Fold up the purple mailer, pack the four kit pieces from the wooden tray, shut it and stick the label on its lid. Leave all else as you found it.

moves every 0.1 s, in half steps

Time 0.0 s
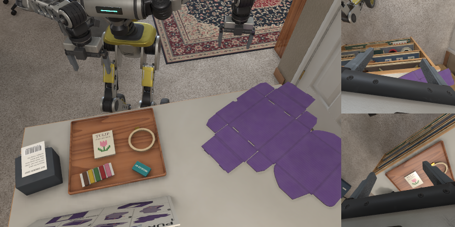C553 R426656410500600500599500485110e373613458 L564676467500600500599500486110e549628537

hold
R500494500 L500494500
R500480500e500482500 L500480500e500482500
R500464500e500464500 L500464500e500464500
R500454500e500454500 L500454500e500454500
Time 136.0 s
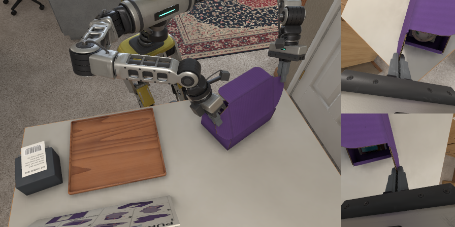C553 R533665358546588487552461424002e438617381 L595665403499587451440539570002e595610502

R498502501502504499500 L498500501498496501500
R496504508507526492500 L494504505494476509500e497486512
R492508516513550485500 L486508511491452517500e497482522
R493510523515560481500 L480508513489442521500e501490524
R495508526517562482500 L477508513487440522500e501494517
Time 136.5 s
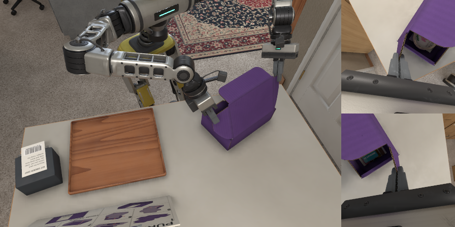C553 R532667361550584478518465408002e433616381 L592667405507584446417535543002e595608505

R499508526517562482500 L476508508487438522500e502500509
R502508526517562482500 L474506505489438521500
R507506525517562482500 L474506502489440521500
R509506526517562482500 L474504499489440521500
R511506524517562482500 L474504495489440521500
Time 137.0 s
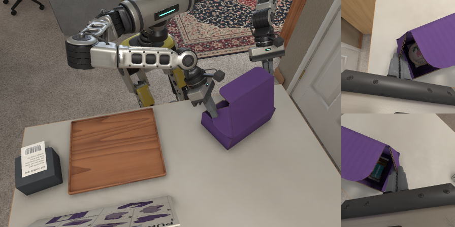C553 R533668368547580462459481411002e436613382 L585668406523580444403519487002e593605504

R515506523517562482500 L474504492489440521500
R519504521515560483500 L476502491490442520500
R519502518513558485500 L476500488489446518500
R519502515513552485500e550490510 L479500486489450518500e479488459
R517502512509546486500 L482502489488456514500
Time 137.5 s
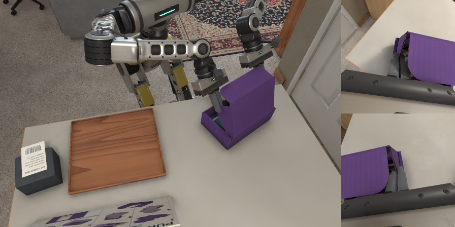C553 R537669373535580451418501443002e448611384 L580669403536579451420500440002e588602494

R504514515492526483500 L486512501482476499500
R491524514475504481500 L488524514475496484500
R485530517468494481500 L490530520470506477500
R485532514468494481500 L491530517472506476500
R490530510472496483500 L492528513474504479500
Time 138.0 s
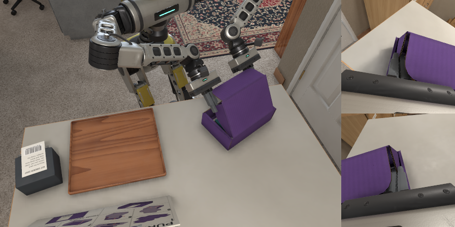C553 R535675377547559434417503444002e450614383 L577675407549559435422497438002e589605491

R490526507476498485500 L493524510478504481520e505528481
R494516505486498491500 L496516505487504490500
hold
hold
L498498507
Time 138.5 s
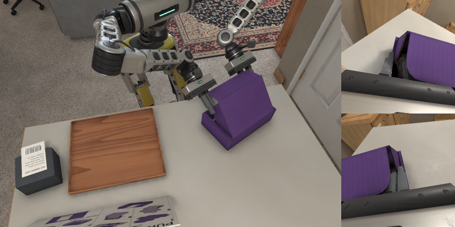C553 R534678378550550429418503443002e452618382 L576678408551550430420498440022e590610488

L488494537e517514525
L486492568e525516546
L517492578e536524581
L545486566503502498500e542536611
L546468540527514489500e523506603
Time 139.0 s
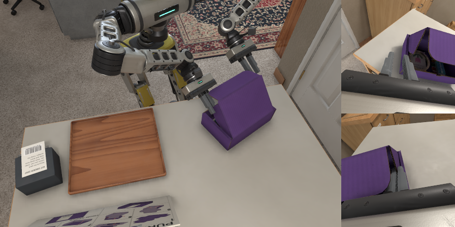C553 R534678378550550429418503443002e452618382 L580675424551552431419501441022e597615505

R501502502500500500500 L527444515552530483500e488446570
R500502500 L505428494564540482500e467414533
L495424486565546483500
L487426480562552486500
L482430476560554490500
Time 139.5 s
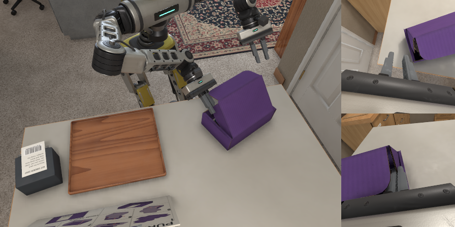C553 R534678378550550429418502443002e452618382 L580656422537579450407536488022e590598514

L469450463558558494500
L457478447558564496503
L446500436556570500500
L444506432551572504529
L446516438544570509500
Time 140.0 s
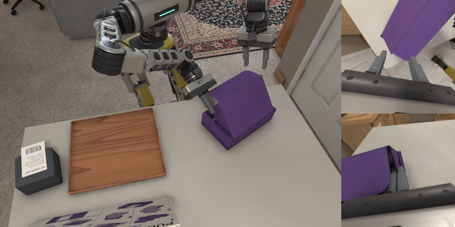C553 R534678378550550429418502443002e453618382 L568652406515597479423524559053e582596490

L449532446540566513500
L457548457527548509500
L470558470511522504500
L483548485
R502500499500500500520 L494524495
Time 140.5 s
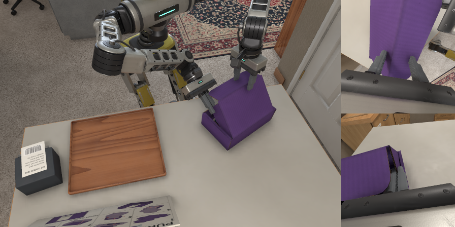C553 R534678378550550429418502443003e452618382 L559664398505600493442508581053e576605472

hold
hold
hold
R500500500500500500528
R480496513e491492502
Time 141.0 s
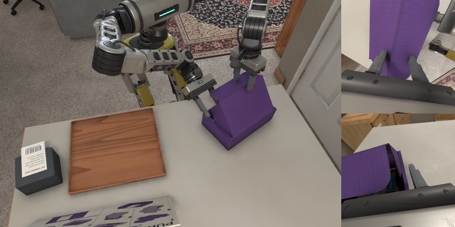C553 R534678378551550429418502443050e453618382 L559664398505600493442509581053e576605472

R448494534500502500530e480486500
R424492523
R418494485500500500531
R430510450520494510500e369514496
R457528437545486523500e366514506
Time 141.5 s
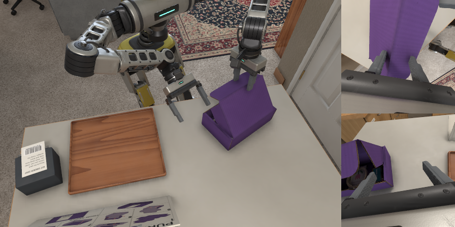C553 R516678375549559436419504441110e433617381 L559664398505600493442509581054e576605472

R490534440559482528500e415518507
R525532453562480526500e482526496
R534524472549484518500e516524491
R520510493524492509500e515514493
R504502502
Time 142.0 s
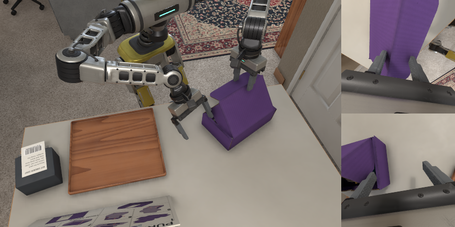C553 R520684367543585470425515435110e426622380 L559664398505600493442509581054e576605472

L500500500
hold
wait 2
R498500501
hold
hold
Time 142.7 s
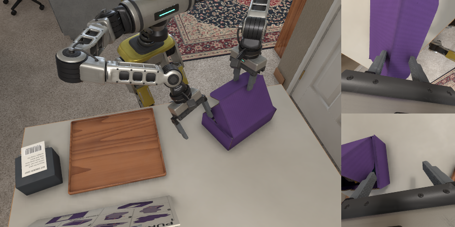C553 R520684367543585470425515435110e426622380 L559664398505600493442509581054e576605472

hold
R502526496
R504546495 L500504500499500498500
R503538498 L498516504488500491500
R500516500500500500500 L494530509478500484500
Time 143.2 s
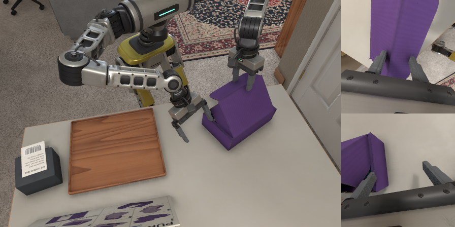C553 R520689367544585470426516435110e426625380 L559665399510599487442516580054e576605473

L494536509473500481500e509476531
R499514498 L499534506473500481500
L503536500475500481500
L505538494478500484500
L509538486490500493500
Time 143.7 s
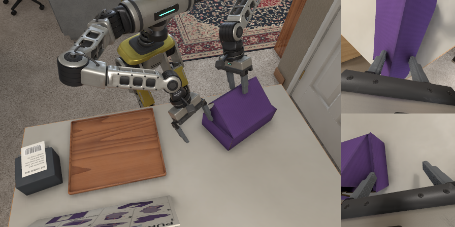C553 R521689367545584471426517435110e426626380 L558674399525590465447543573054e578600478

L514532479504500502500
L515528481518500511500
L512530486527500519507
L509530488530500523500
L506528491530500523514
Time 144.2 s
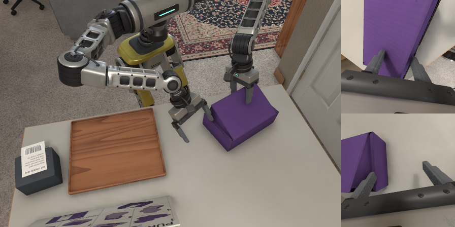C553 R521689366545584471426518435110e426626380 L561681396513598483443521579070e578609472

L502524496522500516500
L498516501513502510500
L495510506512500509500
L492508509512500509509
L491510512512500509500
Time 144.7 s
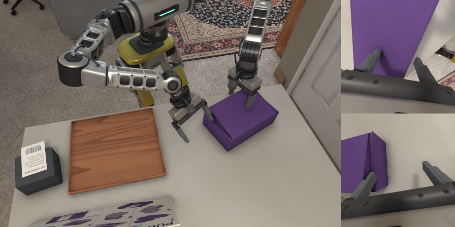C553 R521689366545584471426518435110e426626380 L560684397504600495442506581079e577614468

L490512513512500509511
L490518510
L493520508505502504503
L495522504
L497522502
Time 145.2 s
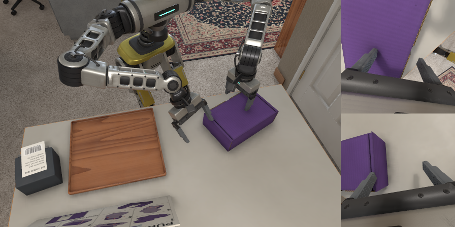C553 R521689366545584471426518435110e426626380 L559688399501600499442501581094e577617467

L498514501501500502500
R494510499 L498506501
R488494494 L498486501
R480474487 L498462501
R479458486 L498442501
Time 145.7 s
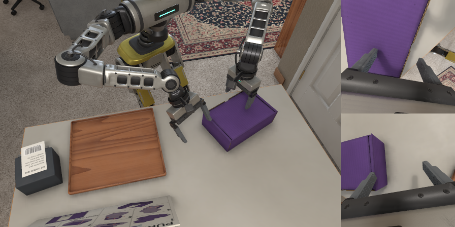C553 R518686365544585471425516435110e424625380 L559683399500600499442501581094e577615468

R482450486e482476509 L500442500
R490446493 L500464500
R495440496
R500442500
R502448499
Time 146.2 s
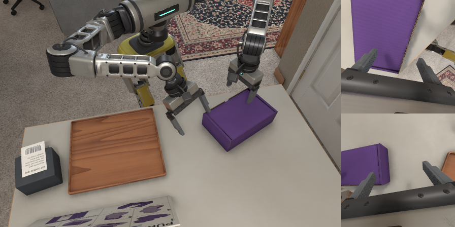C553 R516671364543585470425515435110e420619382 L559676399500600500442500581094e577612468

R502470499
R500490500
hold
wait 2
B500500493
B500500481
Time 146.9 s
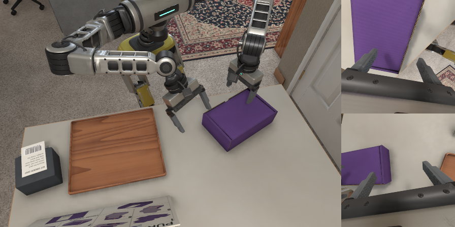C553 R515668363543585470425515436110e420618383 L558677399500600500442500582094e576612468

R497502500 L499500498 B500500466
B500500454
R497500500 B500500443
L497500500 B500500435
B500500429
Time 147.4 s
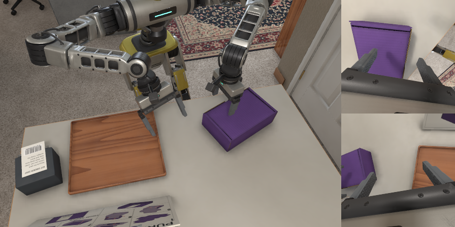C553 R491668358537585463415515450110e400618395 L539677385500600500458500591094e570612450

R499500498 B500500426
B500500425
B500500426
B500500431
B500500439
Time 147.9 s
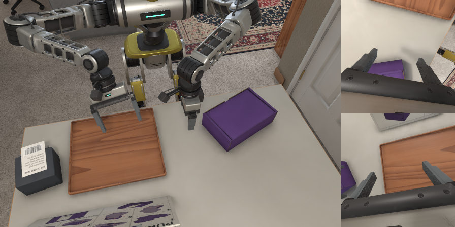C553 R453668359525585454404515475110e376618419 L507677372500600500484500599094e554612426

R501500502 B500500449
L502500499 B500500460
B500500473
R502500499 L503500500 B500500486
R504500499
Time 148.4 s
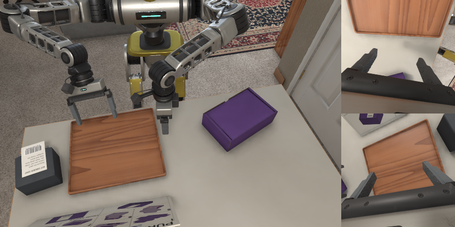C553 R435668363519585451402515488110e367618433 L490677369500600500497500600094e544612416

L503500500
hold
hold
R460498497501506484500 L538492507502492499500
R422498494501514469500 L576482510502482496500
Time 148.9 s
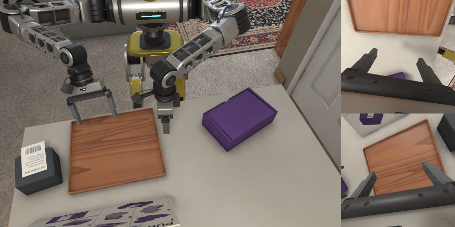C553 R433668363522585451402519490110e364620435 L493676370500600500495500600094e547612417

R401498492501516462500 L592478513502478496500
R403498491504516462460 L592480513504480495460
R404496493507516462460 L592480513504480495460
R406496491507514462460 L591478514502478493460
R404496493507514462500 L591478514502478493468e549484535
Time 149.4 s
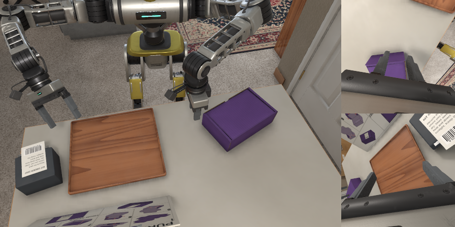C553 R407667361543575450415552505110e351631453 L518670373504600502476499597039e564608425

R404496493509512463500 L592480513504480495500e548486536
R407496493509512463500 L590480512502480496500
R407496493511510464460 L590480512501480494500
R408496495512510463464 L590480512502480493500
R411496492513508465500 L588480513502480493500
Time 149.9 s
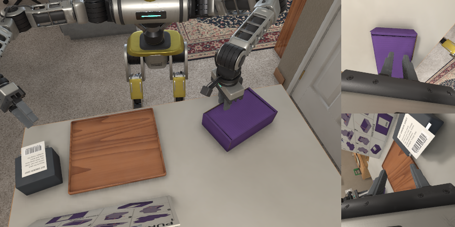C553 R382666359562561451439577519040e349635458 L542665377508600505458499591022e576606435

R416500491513508468500 L587480512501480494500
R426506491513506470500 L583482510501482494500
R455522487508504481500 L576484510501488494500e523498527
R485536484e513504470 L564486509500494497500e519498525
R500528487 L540490507
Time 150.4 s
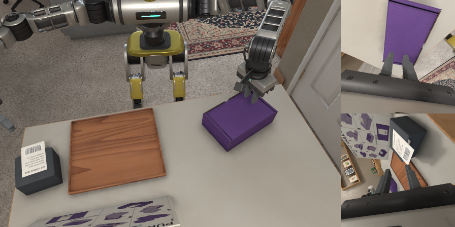C553 R367670356572551453457586528034e353637450 L563660379511599507446500584022e584607443

R501510494
hold
L499500498
R500502500499500498500
R502516499493500488500
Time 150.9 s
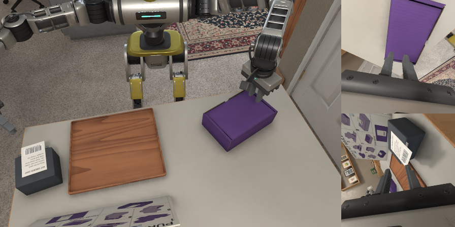C553 R367671356572551453457586528034e353637449 L565660380511599507446500584022e585607443

R500532497485498477500
R500540497481498472500
R500540497481498472500
R502540496483498475500
R504540495486498478500
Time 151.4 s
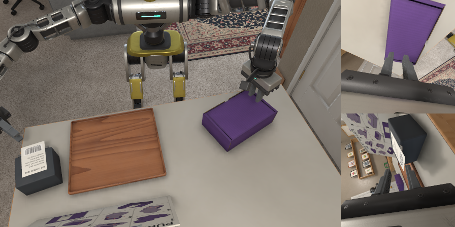C553 R367681355582526448478597514034e356647444 L565660380511599507446500584022e585607443

R516532488
R528522481
R536508478500500500500
R533502480
R519498488
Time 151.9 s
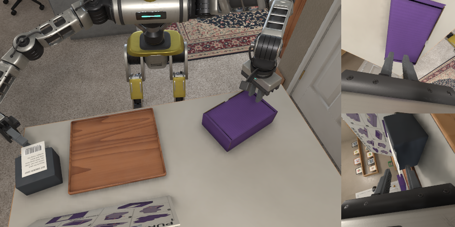C553 R374686350583519448484598510034e359652440 L565660380511599507446500584022e585607443

R506500495500502500466
hold
R500500500
hold
hold
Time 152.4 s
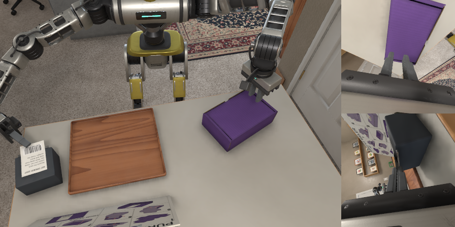C553 R375685350583518447484598510000e359652440 L565660380511599507446500584022e585607443

hold
R498502501
R498482501
R498460504
R496446505
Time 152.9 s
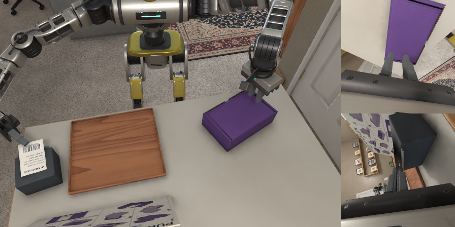C553 R374681350583519447484598510000e357649442 L565660380511599507446500584022e584607443

R498446504
R500446503
R505446504500498500500
R538448511
R577454519500496500500e477474545
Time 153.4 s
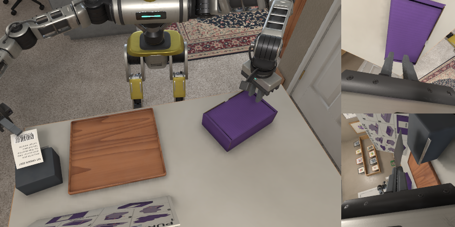C553 R377667352583519448483598510000e354643448 L565660380511599507446500584022e584607443

R604470524499496498500e479476541
R612490525499496498500e487488532
R615500526500496500500
R615500526500496500500
R615500526500496500500
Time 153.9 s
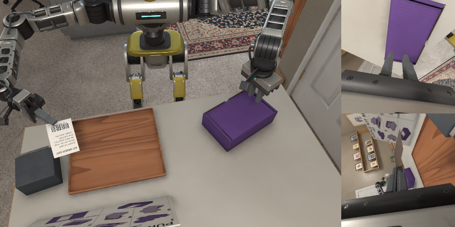C553 R407663358585519450483598509000e350640456 L565660380511599507446500584022e585607443

R615500526502494499500
R615500526
R615500526500496500500
R615500526500496500500
R615500526500496500500
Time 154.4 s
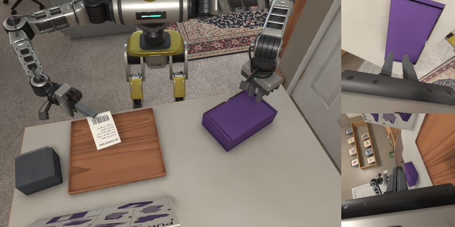C553 R438663365587519454483598509000e352641450 L565660380511599507446500584022e585607443

R615500526500496500500
R615498526500496500500
R615498526500496500500
R613500527500496500500
R612500525500496500500
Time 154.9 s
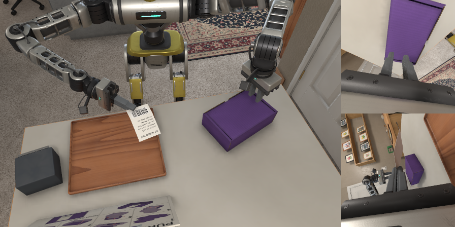C553 R469663372588519457483598508000e361639435 L565660380511599507446500584022e585607443

R614500524500496500500
R615500526500496500500
R615500526500496500500e582498433
R614500524500496500500
R612500525500496500500
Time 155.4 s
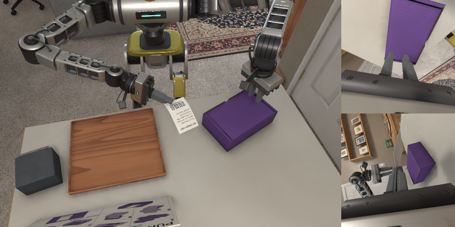C553 R500663378590519461483598508000e382637417 L565659380511599507446500584022e585606443

R613500527500496500500
R615498526500496500500
R612498525500496500500
R609500525
R605500523500496500500e605494486
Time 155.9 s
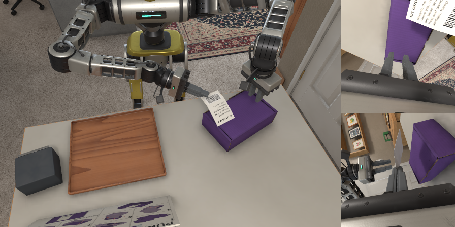C553 R530663385591519464482598507000e410637407 L565660380511599507446500584022e585606443

R601502521
R583514517500498500500
R564524514500498500500
R533520507
hold
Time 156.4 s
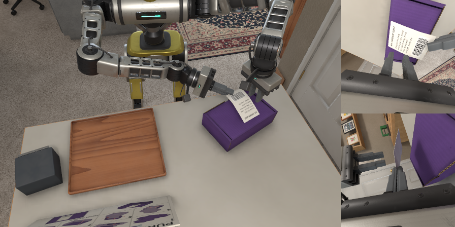C553 R550667390592519466482598507000e429640406 L565660380511599507446500584022e584607443

R499500498
hold
hold
R500500500
R500510500 L500514500
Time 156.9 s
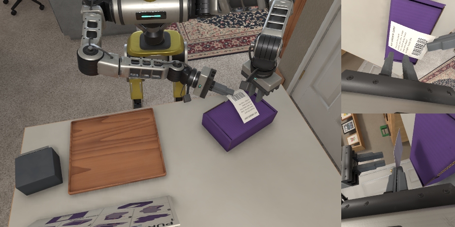C553 R550667390592519466482598507000e429640406 L565660380511599507446500584022e585607443

R502526499 L501538502500498500500
R502538499 L504556502
R500542500 L504560502
R497540502 L502560503e513530498
R494538505 L502558503e513532498
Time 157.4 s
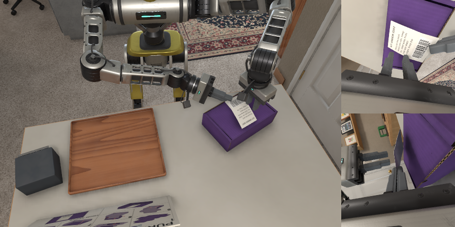C553 R550676390592519466482598507000e429649407 L566673380511599507445500584022e587612443

R490536507 L502556503e509528496
R490534507 L504552502
R494524505 L501548502
L500542500
R500502500 L500530500
